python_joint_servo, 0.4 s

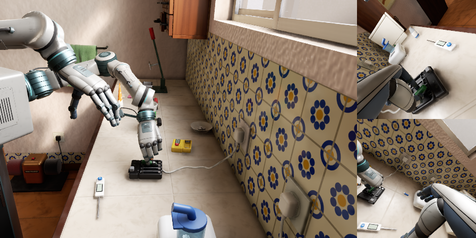R joints 142 20 60 80 99 71 -168, 590 0 271, 0 0 -100, 94 35 0, 93, tips 15 -10 122, 21 103 119, 4 105 123, -13 105 119, -28 101 98. L joints 119 57 56 95 -53 -49 -16, 607 208 41, 13 8 -99, -60 80 -2, 0, tips 16 -36 122, 16 -60 122, 7 -33 70, -7 -29 64, -17 -31 57. Torso joints 679. Camera 1059 -454 538, -42 82 -39, 88 48 5
right.servo_j([2.472, 0.352, 1.045, 1.388, 1.735, 1.247, -2.935])
right.gripper.move(0.093)
right.move_thumb(0.015, -0.010, 0.122)
right.move_index(0.021, 0.103, 0.119)
right.move_middle(0.004, 0.105, 0.123)
right.move_ring(-0.013, 0.105, 0.119)
right.move_little(-0.028, 0.101, 0.098)
left.servo_j([2.077, 0.997, 0.975, 1.659, -0.932, -0.850, -0.274])
left.gripper.move(0.000)
left.move_thumb(0.016, -0.036, 0.122)
left.move_index(0.016, -0.060, 0.122)
left.move_middle(0.007, -0.033, 0.070)
left.move_ring(-0.007, -0.029, 0.064)
left.move_little(-0.017, -0.031, 0.057)
torso.move(0.679)

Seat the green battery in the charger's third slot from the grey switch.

left.servo_j([2.060, 0.991, 0.989, 1.631, -0.900, -0.861, -0.319])
left.move_thumb(0.018, -0.049, 0.117)
left.move_index(0.018, -0.047, 0.118)
left.move_ring(-0.008, -0.029, 0.063)
